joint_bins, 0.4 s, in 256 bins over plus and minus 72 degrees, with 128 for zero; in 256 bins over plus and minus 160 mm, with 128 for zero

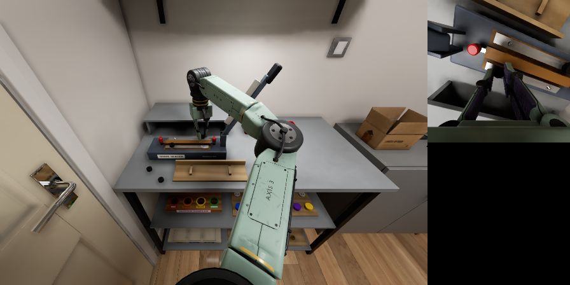R joints 31 102 -82 72 -81 101 -159, 830 59 93, 0 0 -100, -35 94 0, 20. Torso joints 618. Base. Head 0 38. Camera 242 1 510, 78 1 -62, 1 -100 0

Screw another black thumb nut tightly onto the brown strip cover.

128 130 125 127 131 127 181 30 128 128 128 128 128 128
